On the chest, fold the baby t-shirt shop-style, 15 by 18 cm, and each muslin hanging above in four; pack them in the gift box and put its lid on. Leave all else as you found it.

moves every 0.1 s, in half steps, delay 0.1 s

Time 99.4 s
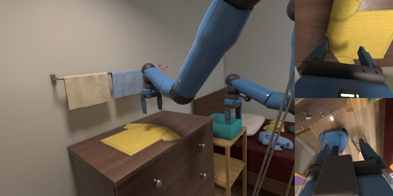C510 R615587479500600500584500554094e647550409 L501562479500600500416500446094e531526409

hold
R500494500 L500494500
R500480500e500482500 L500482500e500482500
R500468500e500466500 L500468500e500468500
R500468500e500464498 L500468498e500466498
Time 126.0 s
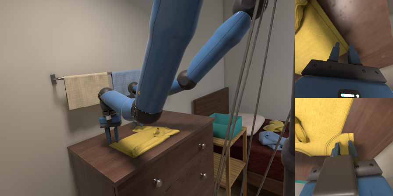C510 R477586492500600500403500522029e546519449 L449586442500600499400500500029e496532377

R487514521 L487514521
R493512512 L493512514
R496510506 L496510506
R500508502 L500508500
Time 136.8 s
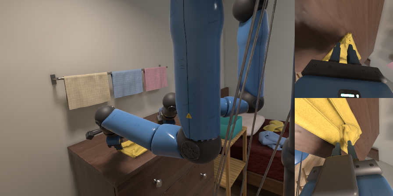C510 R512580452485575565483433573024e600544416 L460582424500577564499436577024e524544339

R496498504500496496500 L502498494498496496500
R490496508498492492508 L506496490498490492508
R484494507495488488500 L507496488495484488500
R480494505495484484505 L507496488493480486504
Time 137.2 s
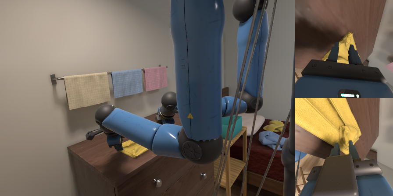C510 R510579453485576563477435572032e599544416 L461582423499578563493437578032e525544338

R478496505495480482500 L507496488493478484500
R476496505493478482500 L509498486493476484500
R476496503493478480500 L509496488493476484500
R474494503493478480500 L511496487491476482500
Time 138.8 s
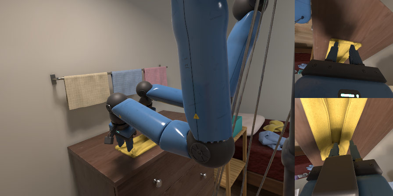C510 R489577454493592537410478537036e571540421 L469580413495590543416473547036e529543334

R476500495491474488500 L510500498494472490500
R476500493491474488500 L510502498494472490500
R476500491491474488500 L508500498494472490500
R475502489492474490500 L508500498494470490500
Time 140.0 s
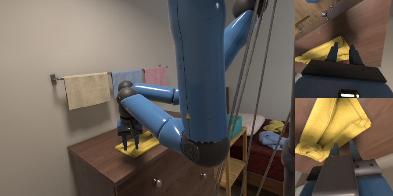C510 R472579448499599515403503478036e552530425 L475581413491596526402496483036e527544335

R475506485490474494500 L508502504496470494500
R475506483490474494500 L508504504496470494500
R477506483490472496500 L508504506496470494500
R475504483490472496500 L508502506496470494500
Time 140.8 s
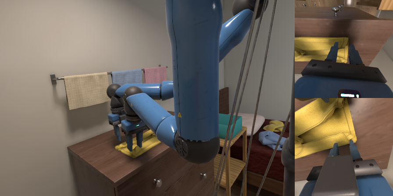C510 R461582440504600500421503439036e538520427 L478583415490598515420501440036e524544339

R483506483492482500500 L506504508496478498500
R489504486494486500500 L504502508498486498500
R496502492 L502502504500492500500
R498500496
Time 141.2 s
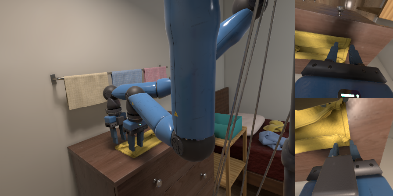C510 R458583437505600495430500429036e534515427 L479583417489599511429500429036e522544341

R500500498 L500500500
hold
hold
R500504502 L500504500
R500510502 L502508502
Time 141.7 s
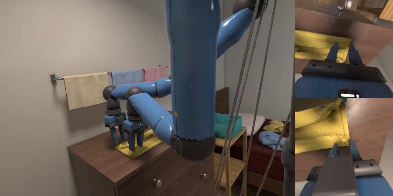C510 R458583436505600495429500429036e533515427 L479584417489599511430500429036e522544342

R502516502 L502512502
R502518502 L502514500
R502516502 L502514500
R500514500 L502514500
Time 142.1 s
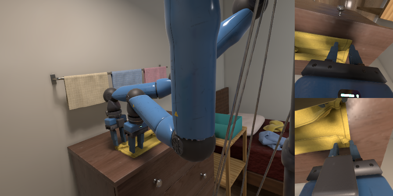C510 R458586437505600495429500429036e533515427 L479586417489599511430500429036e522544341

R500512500 L500512500
R500510500 L500510500
R500508500 L500508500
R500508500 L502508500
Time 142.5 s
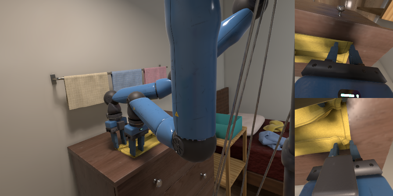C510 R458589437505600495429500429036e532514427 L479589417489599511430500429036e523544341

R500508500 L502508500
R500508500 L500508500
R500506500
L500504500
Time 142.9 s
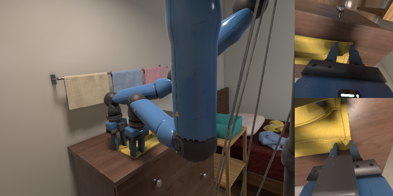C510 R458591437505600495429500429036e532513428 L479591417489599511430500429036e523544340

R502506500
hold
hold
R502504502500500500495 L500502502498500500495
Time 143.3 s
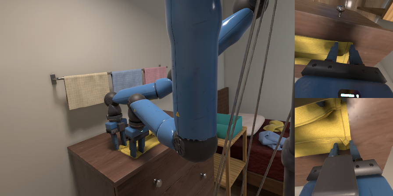C510 R458591437505600495429500429036e532513428 L480591417488599511430500429036e523544340

R504504502500500500490 L502502502498500500490
R504504504 L502504504500500498500
R506504506500500498490 L504502504500500498490
R506504506 L504502504
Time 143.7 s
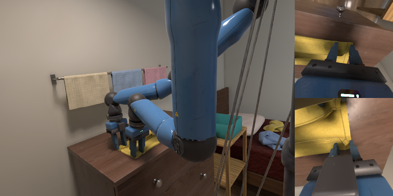C510 R458591437504600495430499429036e532514428 L480591418489599511430500429036e522544341

R506504504500500500490 L504504504500500500490
R506504506 L504502504500500500490
R506504506500500498490 L504502504500500500497
R506504506500500498490 L504504504
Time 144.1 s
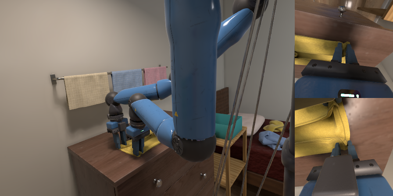C510 R459591438504600495430499429023e533515428 L481591418489599511430500429017e522544341

R506504504500500500492 L504502504500500500495
R506504504 L504502504
R506504506500500498497 L504504504500500500497
R508504506 L504502504
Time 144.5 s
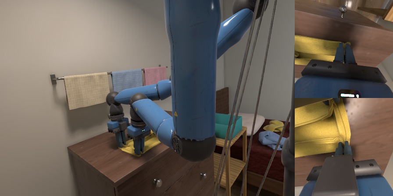C510 R460591439504600495429499429008e534516428 L481591419488599511430499429009e522544341

R506506504 L504502504
R504506502500500500503
hold
hold
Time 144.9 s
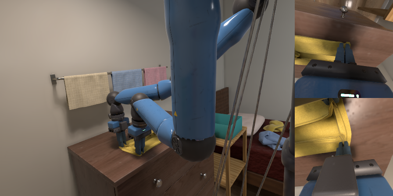C510 R460591439505600495429500429005e535516428 L482591420488599511430499429007e522544342

R504506502500500498495
hold
hold
hold
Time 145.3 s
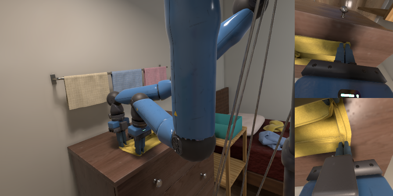C510 R460591440505600495429500429006e535516428 L482591420488599511430499429007e522544342

hold
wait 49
R502498502500500500500 L500496502
R504490502 L502488502
R504484504 L502482504502500500500
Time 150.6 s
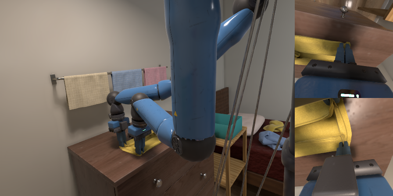C510 R461590440505600495429500429004e535516428 L482590420488599511430499429007e522544342

R506482504502500502500 L502480504504500502500
R504482504 L504482504
R504482504 L506482504502502504500
R506482506502500500500 L506480506504502504500
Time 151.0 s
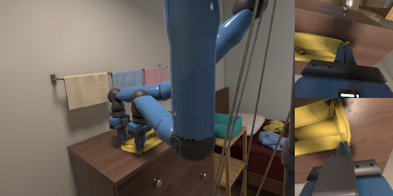C510 R461587441504600496429500429004e537519428 L483587421488598512430500429007e522544342

R508482506502500502500 L506482508504500504500
R508480508502500502500 L508482510504500504500
R511480512502500502500 L510480510504500506500
R513480511502500502500 L513478511504500506500
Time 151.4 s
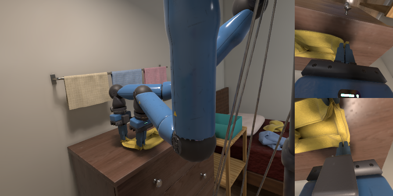C510 R463582442503600497429500429004e540521428 L484582422484598516429500429007e522544341

R513478511504500504500 L513478513506500506500
R515480513 L513480513506500506500
R513482513502498502500 L511482512506500504500
R511484512502498502500 L508484510504500504500
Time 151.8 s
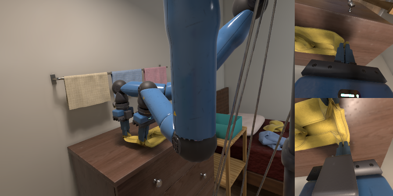C510 R466578445500600499429500429004e544524428 L487578425480596520429500429007e523544341

R508488508502500502500 L508486510504500504500
R506492506 L506490508
R504494504 L504494504502500502500
R502496502
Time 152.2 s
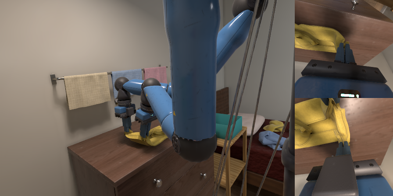C510 R468575447499600500430500429004e546526429 L489575427478595522430500429007e523544341

hold
hold
hold
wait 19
B500497500
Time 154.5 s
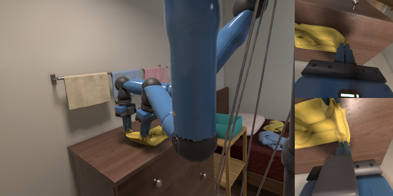C510 R468575447499600500430500429004e546526429 L489574427477595523430500429007e523544341

B500488500
B500475500
B501463501
R510498510500500502500 B502455501
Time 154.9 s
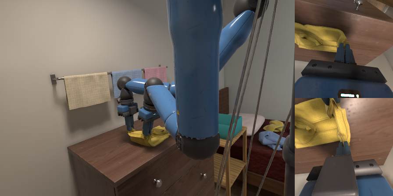C510 R472575451500600501430500429004e550526433 L493575431477595523430501429007e527544345

B502450500
B501449500
B501452501
B501460501
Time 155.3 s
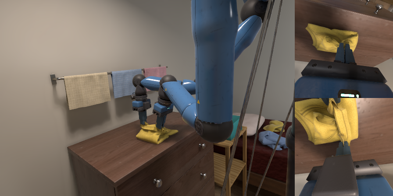C510 R489575469498600501430499429004e564526448 L510574450477595522430500429007e541544360

B501470501
B500483500
hold
hold
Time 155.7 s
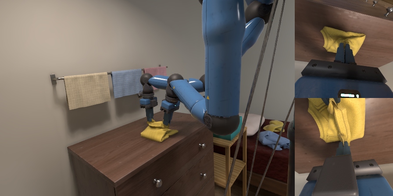C510 R497575477498600501430499429004e574526458 L517574458476595522430499429007e551544370

hold
hold
hold
hold
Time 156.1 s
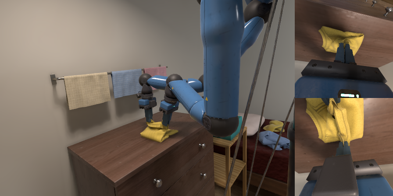C510 R495575476499600501430500429004e574526458 L516575456477595523430500429007e551544370

hold
hold
hold
hold
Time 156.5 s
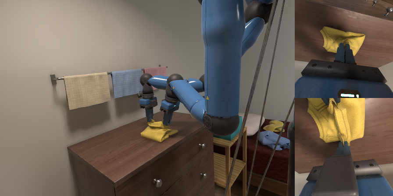C510 R496575477499600501430500429004e574526458 L517574457477595523430500429007e551544370

hold
hold
hold
hold
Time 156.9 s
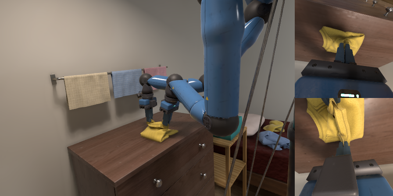C510 R496575476499600501430500429004e574526458 L516575457477595523430500429007e551544370

hold
hold
hold
hold
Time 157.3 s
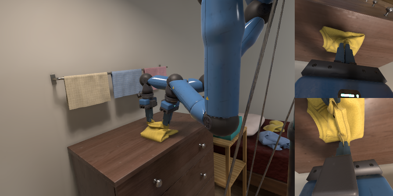C510 R496575476499600501430500429004e574526458 L517574457477595523430500429007e551544370

hold
hold
hold
hold
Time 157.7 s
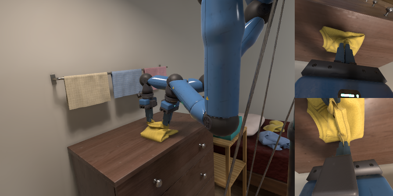C510 R496575476499600501430500429004e574526458 L517574457477595523430500429007e551544370

hold
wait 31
R504502502 L504502502
R508504506 L506504506
R510508510 L508508510
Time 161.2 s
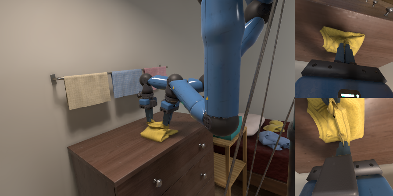C510 R496575477499600501430500429004e574526458 L517575457477595523430500429007e551544370

R513510511 L510510510502500502500
R515510513 L513510511
R513510513502500502500 L513512511
R513510511 L510512510500502502500
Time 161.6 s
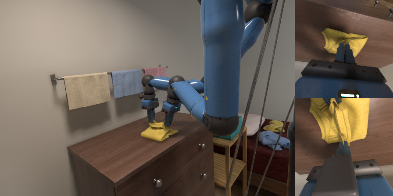C510 R499577479499600501430500429004e576528459 L519577459476594523430500429007e551544370

R512512509 L510510510
R510514508 L510512508502500500500
R508514508 L508514508502500500500
R508514508 L506514506
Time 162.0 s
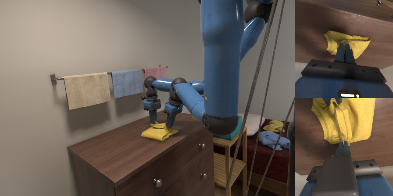C510 R501580481498600502430500429004e579529459 L521580461475594524430500429007e551544371

R508516508 L506516506502500502500
R508516506 L508516506
R508514506500500502500 L508512506
R504510504 L506510504
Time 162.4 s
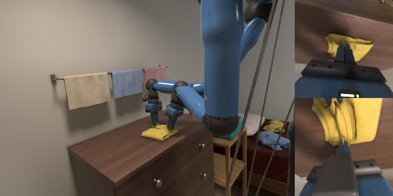C510 R503583483498600502430500429004e581530460 L523583463474593525430500429007e551544371

R502506502 L502506502
L500502500
hold
hold
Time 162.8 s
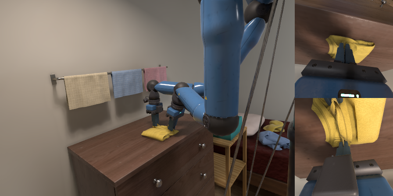C510 R503585484497600502430499429004e582531460 L523585463474593525430500429007e551544371

L502500500
hold
hold
R498500498
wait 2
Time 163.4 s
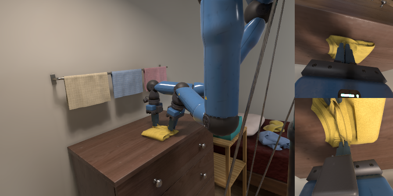C510 R503585483497600502430499429004e582531460 L523585463474593525430500429007e551544371

hold
R502498502502500500510 L500500502502500500506
R504498502502500500516 L502500502502500500513
R504500502 L504500502502500498500
R504502504500500500522 L506498504504500498519
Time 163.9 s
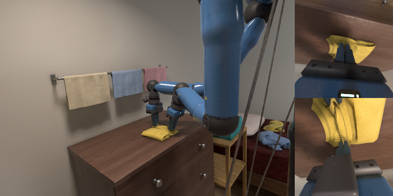C510 R503585483497600502430500429004e582531459 L524585463474593526430500429007e551544370

R506502506 L506498506504502498500
R508500508500500500507 L506500508504502498506
R508500508 L506500508506500496500
R508500508 L508500508506500496500
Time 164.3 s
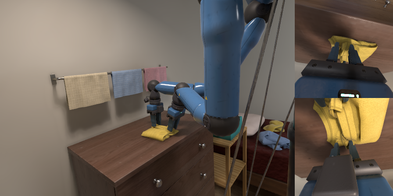C510 R505585485497600502430500429032e583531460 L525585465476593529429504430032e551544370

R508500508 L508500508506502496500
R508502510 L510500510508502496500
R511502512 L511500512510502494500
R513502511 L513502513510502494500
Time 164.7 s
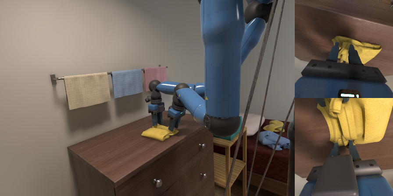C510 R507585487497600502430500429033e584532460 L527585466480592533429509430032e551544369

R515504511 L513502511508502494500
R515504513 L515502511508502494500
R515500513 L515500513510502494500
R513498513 L515500513510502494500
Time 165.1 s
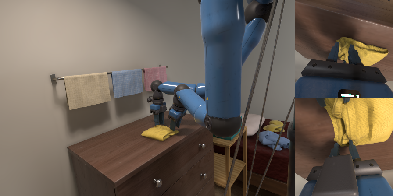C510 R509586489497600502430500429033e586533461 L529586469485591540428517432032e551544368

R513500513 L513500513508502494500
R515500513 L515500513508502494500
R513500511 L513500511508502496500
R513498511 L512500509506502496500
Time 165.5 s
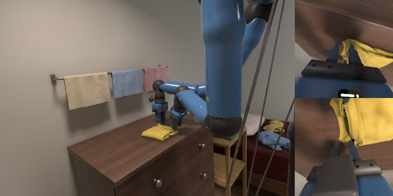C510 R512586493497600502430500429033e588534461 L533585473490588546429525435032e551544367

R511492512502500500500 L510494508506502498500
R511486512 L510486508508500500500
R509480512 L512480505508500500500
R507476512502500500500 L512476501508500500500
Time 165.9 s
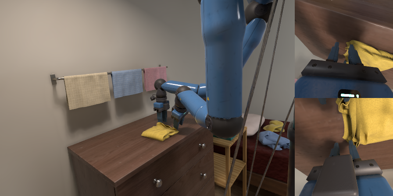C510 R515584495497600503430500429033e590534462 L535584474492586550428530437032e551544366

R504476510502500502500 L510478502506500500500
R504482506 L506484502504500500500
R502490504
hold
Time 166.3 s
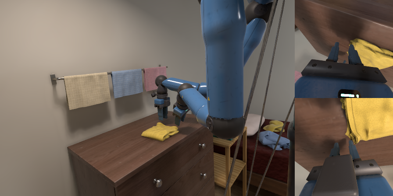C510 R516580497496600504430500429033e590535462 L537580475492584554428533438032e552544365

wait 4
L500500498
R500500500
hold
hold
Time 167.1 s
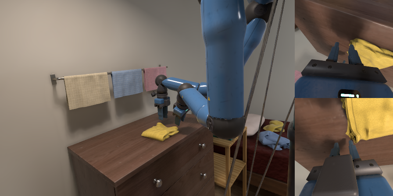C510 R516579497496600504430500429033e590534463 L537580475492583554428533438032e552544365

R498492500502504502500 L496494496502498500500
R496486502502508504503 L492486494502494500503
R496478502504512506500 L488480495502492500500
R494472502504514508505 L484476493502488500506
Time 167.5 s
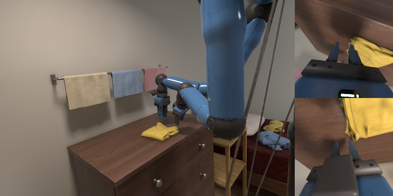C510 R515577498494600506427500432033e590535462 L536578474490583555430534437032e552544364

R492468500504518508500 L480472491502486498500
R490464502506520508500 L475468489504484498505
R490460502506520510500 L471464487504482498500
R488458501507522512503 L469462487504480498500
